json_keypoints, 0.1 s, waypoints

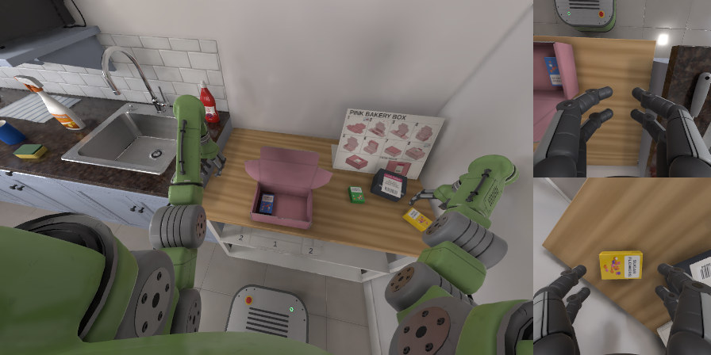R 535 -571 888, -1 0 -100, 69 72 0, 100, tips 19 -58 147, 18 58 147, -18 59 147, -18 -58 147. L 505 296 1006, 0 0 -100, 0 100 0, 26, tips 18 21 147, 18 -21 147, -18 -21 147, -18 21 147. Base. Camera 107 12 1536, 60 10 -80, 17 -99 0
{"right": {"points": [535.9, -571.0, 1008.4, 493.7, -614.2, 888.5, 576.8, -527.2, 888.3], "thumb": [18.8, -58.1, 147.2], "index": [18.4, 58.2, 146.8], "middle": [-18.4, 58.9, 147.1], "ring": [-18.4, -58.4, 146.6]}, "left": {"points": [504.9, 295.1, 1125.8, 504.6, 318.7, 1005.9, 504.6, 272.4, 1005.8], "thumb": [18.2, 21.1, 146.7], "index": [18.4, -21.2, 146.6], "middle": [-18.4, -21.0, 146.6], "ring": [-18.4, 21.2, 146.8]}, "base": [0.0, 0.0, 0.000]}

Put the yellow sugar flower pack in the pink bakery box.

{"right": {"points": [536.3, -572.3, 966.8, 500.6, -609.2, 846.9, 570.9, -535.0, 846.7], "thumb": [18.9, -50.9, 147.1], "index": [18.4, 46.2, 146.8], "middle": [-18.4, 47.8, 147.1], "ring": [-18.4, -46.3, 146.6]}, "left": {"points": [505.1, 294.1, 1126.1, 505.1, 317.6, 1006.1, 505.1, 271.3, 1006.0], "thumb": [18.2, 21.5, 146.8], "index": [18.4, -22.7, 146.6], "middle": [-18.4, -21.3, 146.6], "ring": [-18.4, 21.1, 146.9]}, "base": [-0.6, 0.3, 0.000]}
